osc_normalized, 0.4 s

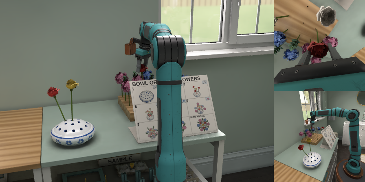R 749 98 1030, 12 16 -98, -83 56 -1, 55. Base. Camera -901 122 1423, 95 0 -30, 0 -100 -1

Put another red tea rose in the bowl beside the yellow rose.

[-0.483, 0.275, 0.127, 0.013, -0.055, -0.084, 0.04, 0.000, 0.000, 0.000]
